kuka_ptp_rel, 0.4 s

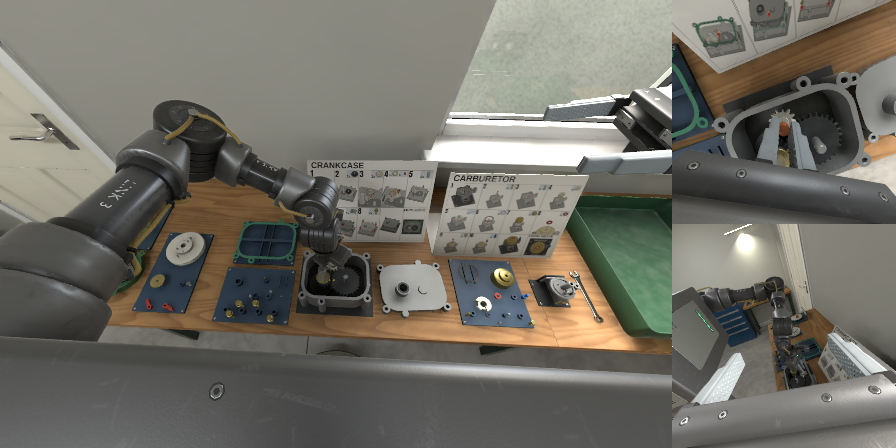R joints 37 71 -1 120 -57 48 -96, 411 -291 549, 10 97 -24, 99 -13 -8, 110. L joints 83 4 -118 105 -59 -26 -25, 433 28 104, 18 -11 -98, -54 -84 0, 13. Torso joints 874. Base. Head 3 56. Camera 121 3 750, 56 3 -83, 5 -100 0

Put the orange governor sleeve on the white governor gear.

L: PTP_REL {A1 -1.15, A2 -0.09, A3 -0.49, A4 -1.30, A5 0.87, A6 -0.56, A7 -1.27}
L: GRIP(9.1)
